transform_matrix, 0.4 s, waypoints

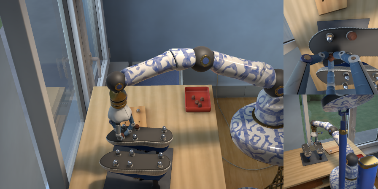R 671 152 175, 1 1 -100, -80 60 0, 16, tips 0 -15 146, 13 9 146, -15 9 147. Base. Camera 473 1354 1278, 7 -80 -60, -100 -5 -6
matrix: -0.604 -0.797 0.008 0.671 -0.797 0.604 0.006 0.152 -0.009 -0.003 -1.000 0.175; gripper: 0.016; thumb: 0.000 -0.015 0.146; index: 0.013 0.009 0.146; middle: -0.015 0.009 0.147
base: 0.000 0.000 0.000

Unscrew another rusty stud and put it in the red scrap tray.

matrix: -0.693 -0.721 0.004 0.671 -0.721 0.693 0.000 0.152 -0.003 -0.003 -1.000 0.177; gripper: 0.027; thumb: 0.000 -0.022 0.146; index: 0.019 0.011 0.146; middle: -0.019 0.012 0.146
